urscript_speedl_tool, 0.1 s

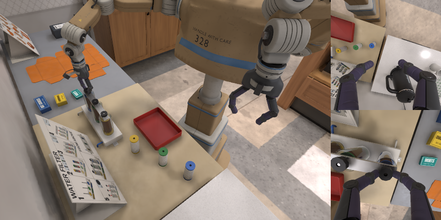R -379 711 813, 0 100 0, -73 0 69, 24, tips 0 -21 146, 0 20 146. L 248 424 394, 1 100 0, 83 0 -56, 54, tips 0 35 146, 0 -35 147. Base. Camera 888, 3 72 69, 100 -4 0

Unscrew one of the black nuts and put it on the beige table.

speedl(in_tool([0.000, 0.000, 0.000, 0.00, -0.01, -0.26]), a=5) # right
rq_move(234) # right
set_thumb([0.000, -0.061, 0.021]) # right
set_index([0.000, 0.095, 0.031]) # right
speedl(in_tool([0.002, 0.004, 0.000, 0.00, 0.00, 0.00]), a=5) # left
rq_move(146) # left
set_thumb([0.000, 0.000, 0.000]) # left
set_index([0.000, 0.000, 0.000]) # left
set_base([0.000, 0.000, 0.00])
